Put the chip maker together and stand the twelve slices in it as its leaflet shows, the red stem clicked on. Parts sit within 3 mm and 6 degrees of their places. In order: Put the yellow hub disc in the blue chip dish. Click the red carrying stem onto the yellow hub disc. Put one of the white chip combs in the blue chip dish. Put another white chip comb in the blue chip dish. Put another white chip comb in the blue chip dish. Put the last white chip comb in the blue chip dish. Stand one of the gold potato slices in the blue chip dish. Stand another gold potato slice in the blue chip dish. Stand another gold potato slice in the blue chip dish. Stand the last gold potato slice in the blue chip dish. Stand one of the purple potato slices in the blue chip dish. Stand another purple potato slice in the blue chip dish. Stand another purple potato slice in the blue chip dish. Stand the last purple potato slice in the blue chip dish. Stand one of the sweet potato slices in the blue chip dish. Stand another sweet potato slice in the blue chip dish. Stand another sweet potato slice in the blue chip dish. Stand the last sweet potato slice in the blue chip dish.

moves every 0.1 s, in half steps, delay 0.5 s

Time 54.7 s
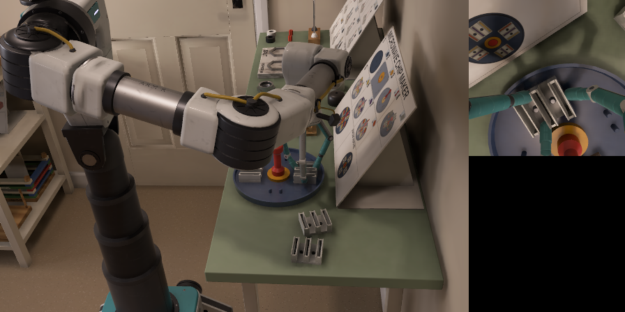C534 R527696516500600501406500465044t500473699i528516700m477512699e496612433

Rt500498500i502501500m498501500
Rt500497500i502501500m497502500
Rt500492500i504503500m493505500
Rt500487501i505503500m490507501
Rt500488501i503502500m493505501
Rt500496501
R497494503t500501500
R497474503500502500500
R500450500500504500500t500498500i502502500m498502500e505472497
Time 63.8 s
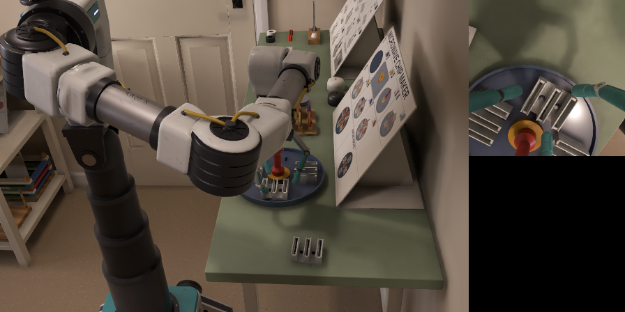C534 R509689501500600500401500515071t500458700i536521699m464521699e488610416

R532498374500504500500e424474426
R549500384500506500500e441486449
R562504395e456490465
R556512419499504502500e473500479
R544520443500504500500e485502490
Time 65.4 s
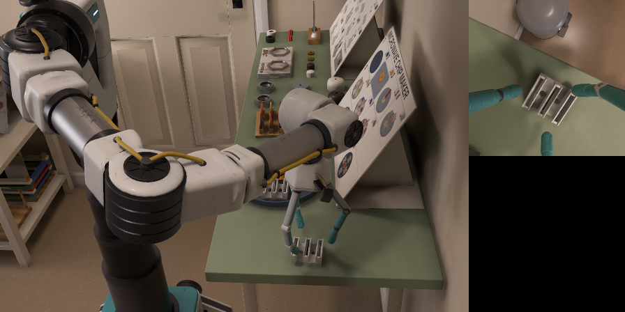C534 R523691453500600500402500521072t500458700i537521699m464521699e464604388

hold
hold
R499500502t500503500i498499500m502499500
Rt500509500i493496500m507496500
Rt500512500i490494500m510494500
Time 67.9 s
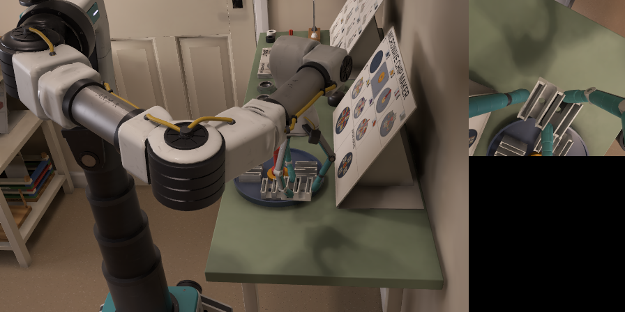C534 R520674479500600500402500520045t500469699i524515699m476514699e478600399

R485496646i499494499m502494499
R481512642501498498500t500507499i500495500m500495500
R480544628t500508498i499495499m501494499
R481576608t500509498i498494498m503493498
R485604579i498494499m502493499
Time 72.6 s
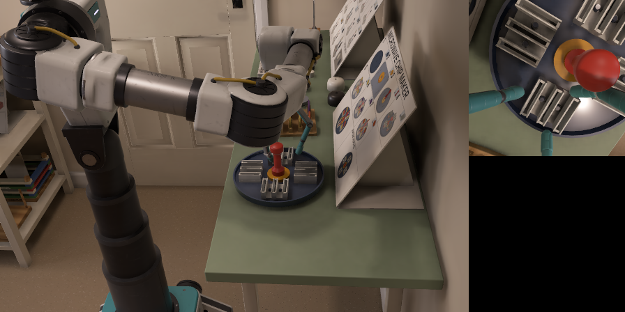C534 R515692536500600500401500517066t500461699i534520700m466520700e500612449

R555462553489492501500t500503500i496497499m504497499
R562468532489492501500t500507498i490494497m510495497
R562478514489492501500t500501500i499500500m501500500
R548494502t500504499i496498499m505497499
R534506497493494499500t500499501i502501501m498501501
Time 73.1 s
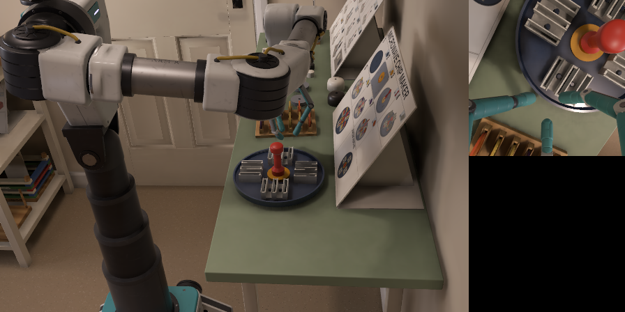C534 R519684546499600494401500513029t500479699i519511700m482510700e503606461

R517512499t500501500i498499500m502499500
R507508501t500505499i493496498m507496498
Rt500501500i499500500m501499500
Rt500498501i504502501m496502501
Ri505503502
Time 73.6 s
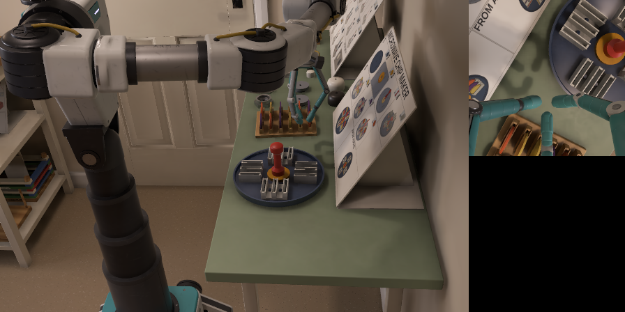C534 R530680551498599487400499508013t500486698i511507698m490506698e503601475

hold
B500501500
B498509500
B495524500
B491540500
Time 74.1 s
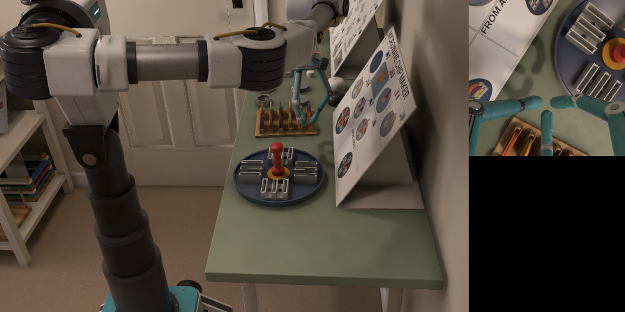C534 R532681551499599486400500506013t500486699i511507699m490506699e503601477

B490549500
B490549500
B491540500
B494523500
hold
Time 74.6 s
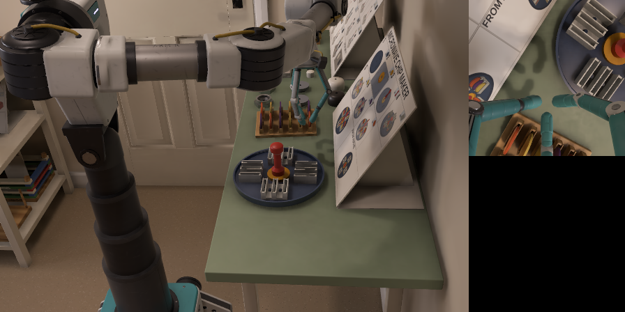C534 R531681554499599487400500506015t500486699i512507699m488507699e502601481

hold
hold
hold
hold
hold
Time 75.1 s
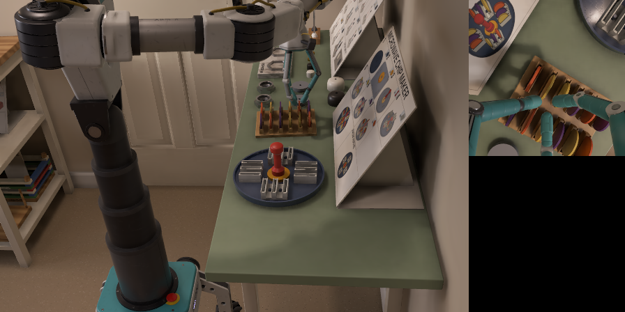C534 R529682580499599484400500506015t500486699i512507699m488507699e499601504

hold
hold
hold
hold
R498512499 B500500500
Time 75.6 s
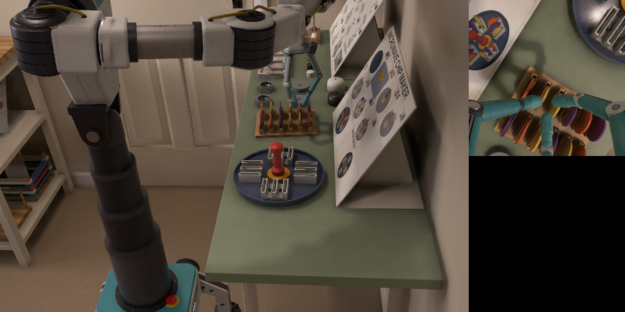C534 R528681575499599486400500506015t500486699i512507699m488507699e499601501

R497528497
R497540497
R497540497500502500500
R498534499
R497528500
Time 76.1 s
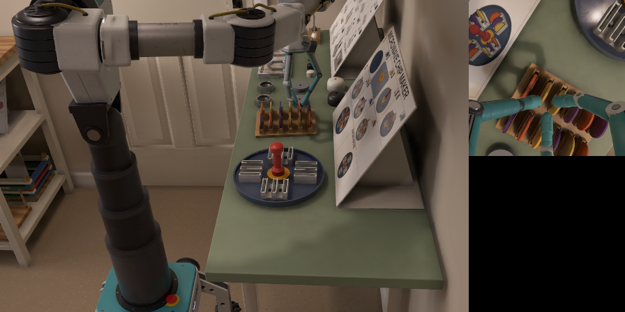C534 R529681576499599486400500506015t500486699i512507699m488507699e499601503

R499518502
hold
hold
Rt500503500i498499500m502499500
Rt500505500i496498500m504498500
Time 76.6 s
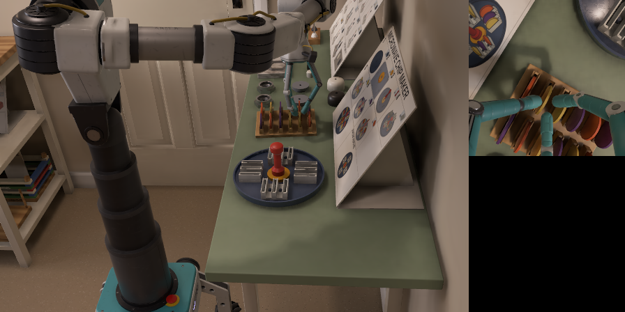C534 R529688576499599486400500507015t500486699i512507699m488507699e499605503

Rt500505500i496498500
Rt500505500i496498500m504498500
Rt500500499i496497500m504498500
Rt500499500i496497500m499500500
Ri496496500
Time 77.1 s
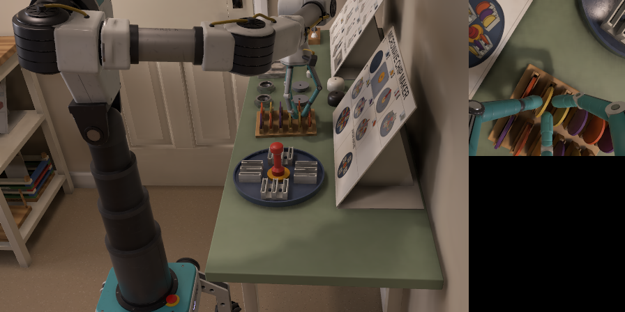C534 R529690576499599486400500507012t500488699i511507699m489506699e499606503

Rt500503499i498498499m503498499
Rt500507497i495496497m509495497
hold
R497496503i494496497m505496498
R497478503
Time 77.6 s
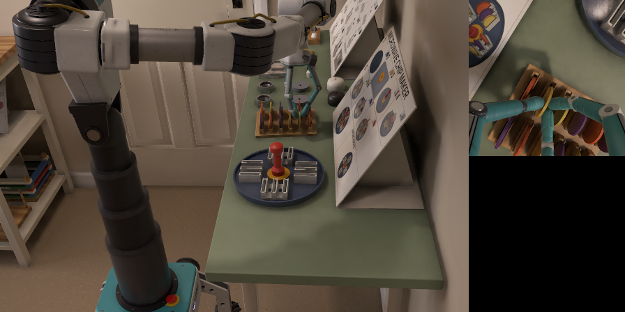C534 R529690576499599486400500507005t500489700i506504700m492505699e499606503

R497460497t500505499
R491452474501502498500i495496498m504495498
R485456444500504500500
R478466412500506500500
R472472391500506500500
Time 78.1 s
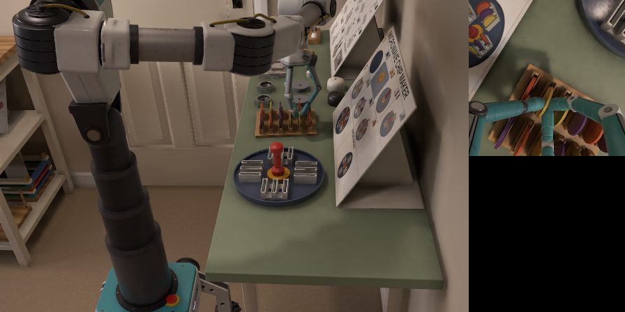C534 R529690576499599486400500507002t500491699i505504699m495504699e499606503

R470476379500508500500
R467480376500508503500
R468484378500508503500
R470488385499508502500
R475500407499506502500i496495498
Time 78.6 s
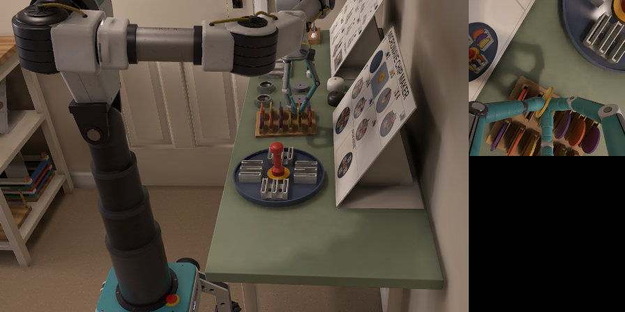C534 R527682567499599486400501509002t500490699i505503699m495504699e500602494

R479512432499506502500
R487514463
R493510483
hold
Rm503495498
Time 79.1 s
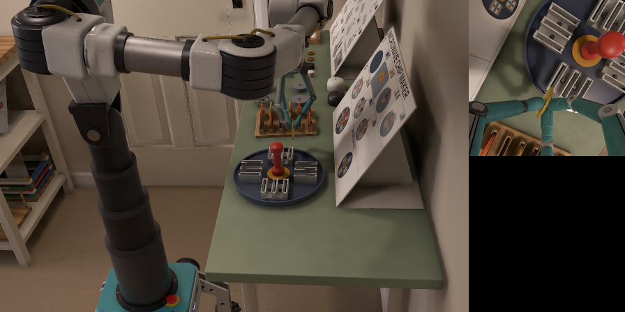C534 R521679543499599487401501514002t500490699i505503699m495503699e498601469

hold
hold
R497504500
R497512500498502499500
R497518500
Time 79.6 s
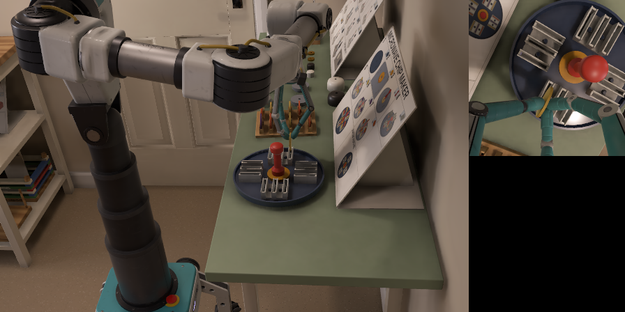C534 R519681536498599487401500516002t500490699i505503699m495503699e495601461

R496522502
R497526503500500500500
R497528503
R499522502
hold
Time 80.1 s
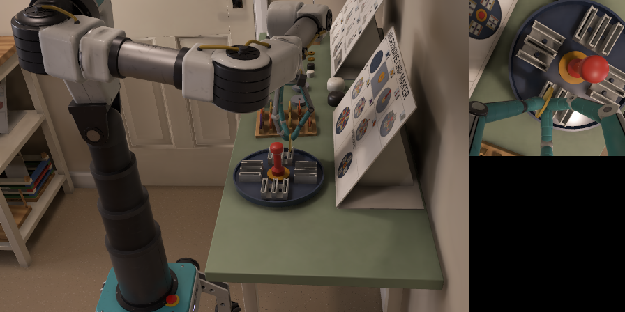C534 R519683536498599486401500517002t500490699i505503699m494503699e495602461

hold
hold
Rt500506498i497495498m502495499
hold
Rt500505498i498496499m502496499
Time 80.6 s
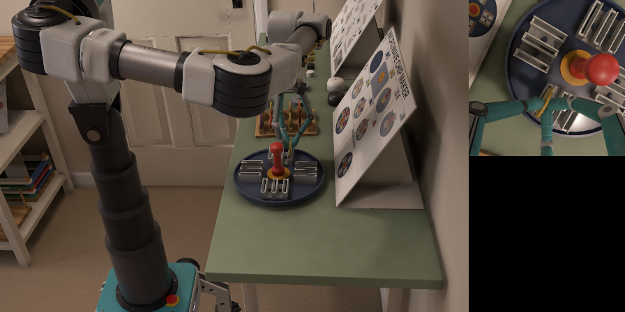C534 R519688536498599486401500517002t500490699i505503699m494503699e495604461

Rt500502500i499499500m501499500
Rt500499500i500501500m500501500
Rt500499500i501501500m499501500
Rt500498500i502501500m498501500
Rt500498500i503501500m497501500
Rt500498500
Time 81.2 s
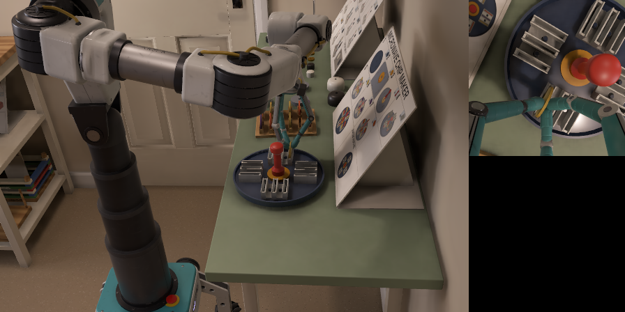C534 R519688536498599486401500517002t500490699i505503699m494503699e495605461

Rt500499500i504502500m497501500
Rm498501500
Rm498501500
R497496503
R498478506
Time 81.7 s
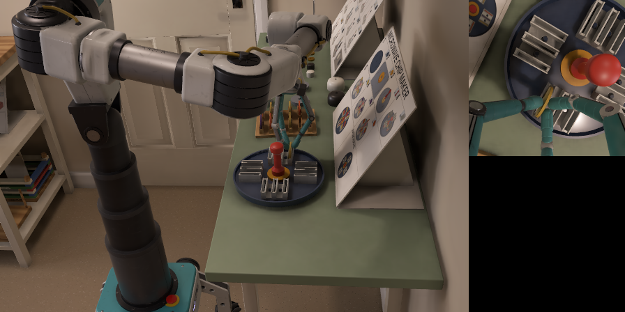C534 R519688536498599487401500517008t500487700i507504700m492505699e495605461

R498460517503498500500i501501500m499501500
R501456554506496500500
R504466593508494499500
R506478624511492499500
R508484641513490498500
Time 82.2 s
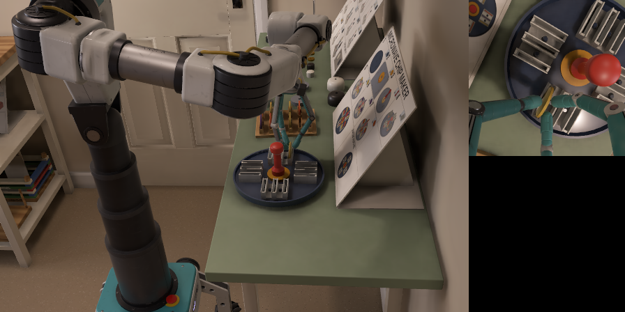C534 R519688536498599486401500517014t500486700i511506700m489506699e495605461

R507488646513490498500
R508494641513490498500
R506506619513492498500
R504516588511494496500
R501518551508496497500
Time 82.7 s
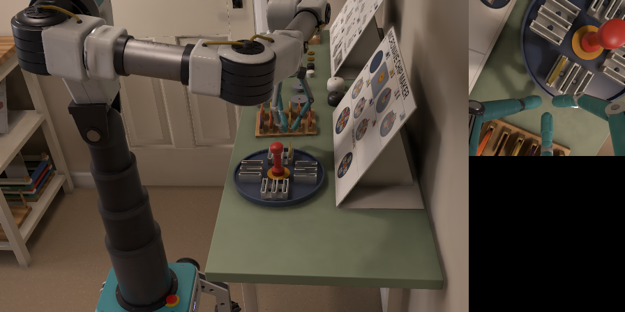C534 R520682550498600491401499514015t500486700i512507700m488507699e497603469

R500510524
hold
hold
hold
hold
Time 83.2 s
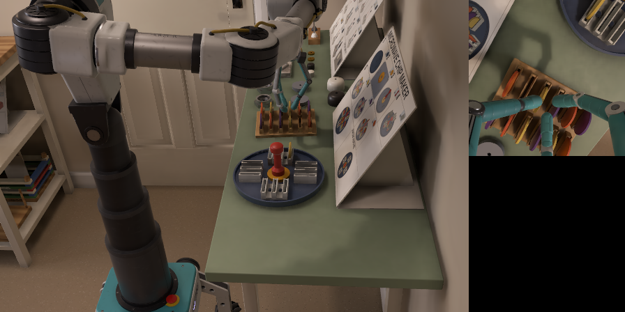C534 R521682574499600499400500508015t500486700i512507700m488507699e500605488

R497516503
R497532503
R497540503
R499534502
R499522502500498500500
hold
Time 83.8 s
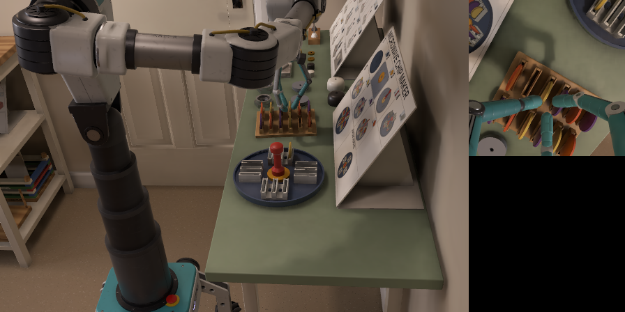C534 R522683576500600500400500507015t500486700i512507700m488507699e499606489

hold
Rt500504500i497498500m502499500
Rt500506500i496497500m504498500
Rt500506500i496497500m504498500
Rt500506500i495497500m504498500
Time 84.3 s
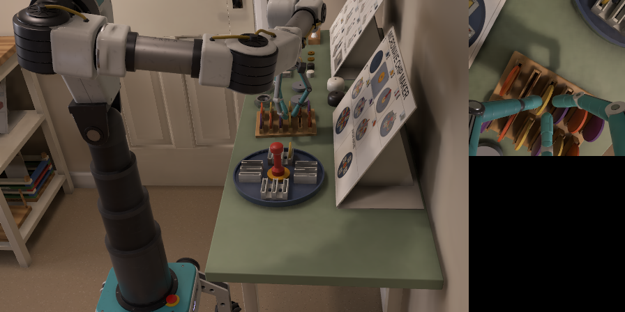C534 R522690576500600500400500507015t500486700i512507700m488507699e499609490

Rt500501500i495497500m500499500
Rt500500499i494496499
Rt500506498i497497498m503497499
Rt500511497i494495497m508495497
R497496503t500510497
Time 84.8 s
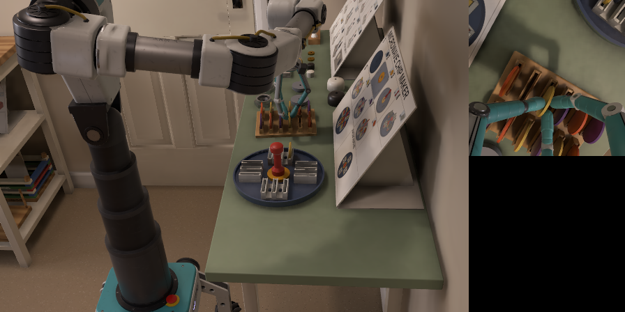C534 R522690576500600500400500506007t500491700i509506700m491506700e499609490

R497476503i494493496
R498456499500496500500m505494497
R500448482500484500500i495493497
R501456459500470500500
R501466435500458500500
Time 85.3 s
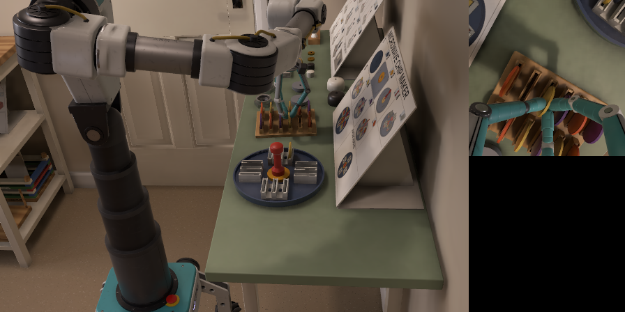C534 R522690576500600500400500506003t500493700i505505700m493506699e499609490

R503474420499452502500
R503476410499450502500
R503480408499450502500
R503480408499448502500
R503480408500448500500
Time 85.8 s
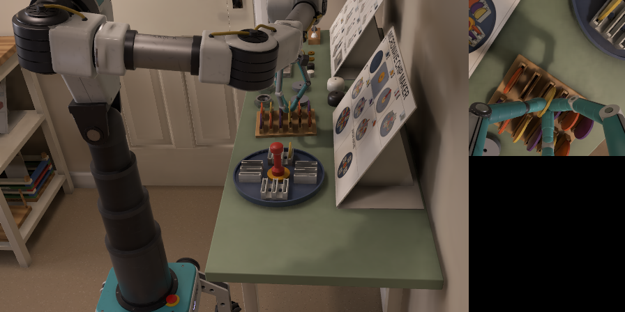C534 R522683572500600501400500497002t500493700i505505699m494505699e499606487

R506478407500448500500
R504478406500448500500i496493498m504494498
R504480406499450502500
R503480408499450502500
R505480409497448500500
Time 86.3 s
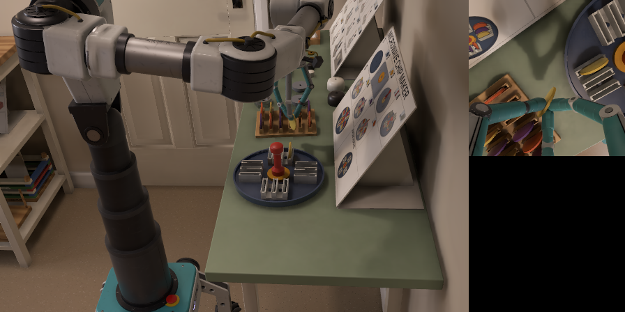C534 R523679554500600500407500463002t500493700i505505699m494505699e498602471

R505480409498448499500
R503482410500448500500
R502488415500448500500
R503498423499448502500m503494498
R503508432499448502500
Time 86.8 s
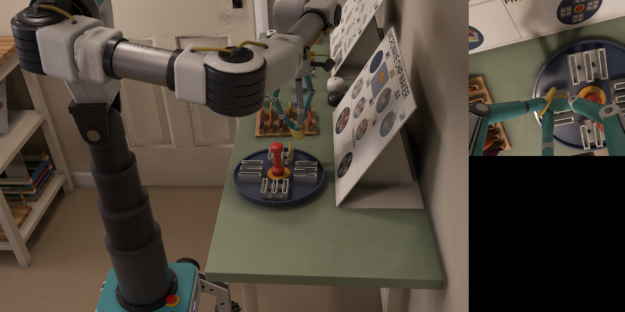C534 R525675536500600501425500434002t500493700i505505699m494505699e493599454

R501522443499450502500
R501534456500452500500
R499540470498458499500
R499538483498466499500
R500526494
